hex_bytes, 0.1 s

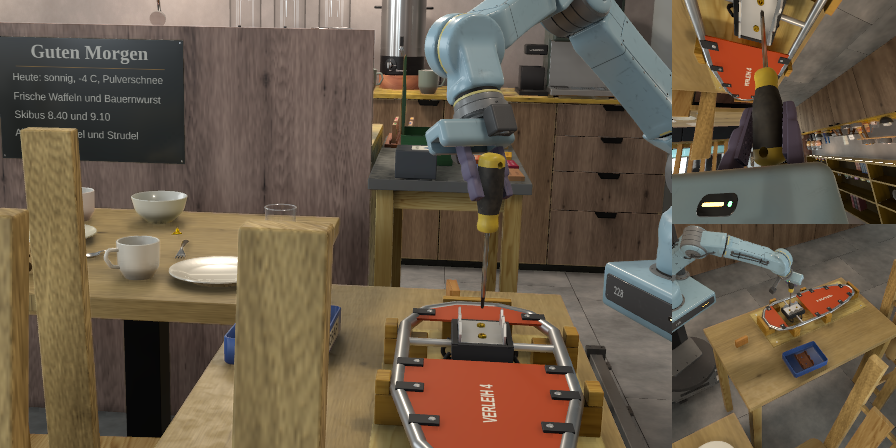R 205 210 1183, 21 86 -46, 90 2 44, 31. Base. Camera 445, 0 21 98, 100 -2 0

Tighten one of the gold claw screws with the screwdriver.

81C805825800800800FFD800800800
